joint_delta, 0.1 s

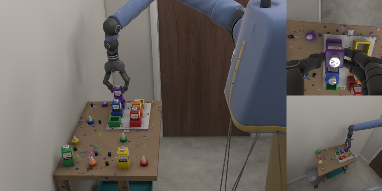R joints 115 46 -128 108 -68 12 -31, 725 -331 125, -4 0 -100, -100 1 4, 37, tips 0 -30 176, 15 30 178, -15 29 178. Torso joints 723. Base. Camera 412 1325 946, 9 -88 -46, -100 -7 -6

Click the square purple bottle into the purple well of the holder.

R494501500500503495502485t500533486i500473491m500472490
